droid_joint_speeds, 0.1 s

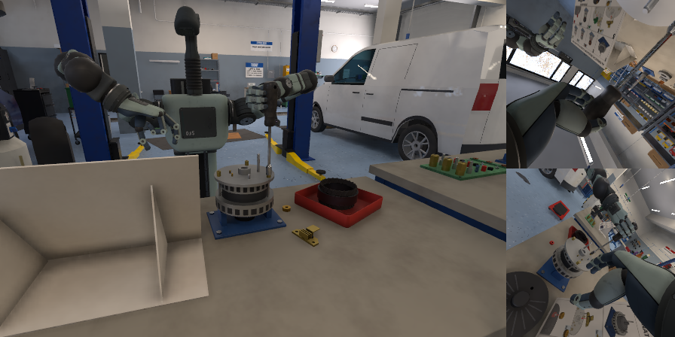R joints 135 35 43 77 8 -62 -83, 552 -139 242, 3 21 -98, 11 97 22, 53, tips 13 7 104, 20 72 105, 6 72 106, -8 34 55. L joints 130 48 60 113 6 28 -151, 621 116 334, 99 13 -1, -14 99 -1, 24, tips 13 -20 104, 19 -55 106, 4 -57 105, -11 -57 102. Torso joints 621. Base. Camera 1192 -116 384, -90 30 -33, 31 95 1

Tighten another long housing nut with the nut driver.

[-0.01, 0.00, 0.00, 0.00, 0.00, 0.01, 0.00, 0.34, 0.000, 0.000, 0.000, 0.000, 0.000, 0.000, 0.000, 0.000, 0.000, 0.000, 0.000, 0.000, -0.14, 0.15, 0.07, -0.07, -0.19, -0.38, -0.21, 0.89, 0.000, 0.000, 0.000, 0.000, 0.000, 0.000, 0.000, 0.000, 0.000, 0.000, 0.000, 0.000, 0.005, 0.000, 0.000, 0.00]
